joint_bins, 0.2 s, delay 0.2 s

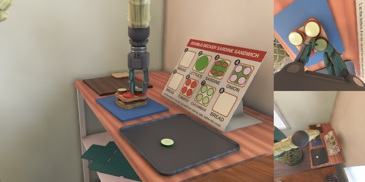R joints 134 24 25 112 -55 -44 13, 693 -187 87, 0 0 -100, 57 -82 0, 39. Torso joints 672. Base. Camera 40 -897 394, 64 70 -32, 74 -67 0

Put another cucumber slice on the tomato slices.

128 128 128 128 128 128 128 106 128 128 128 128
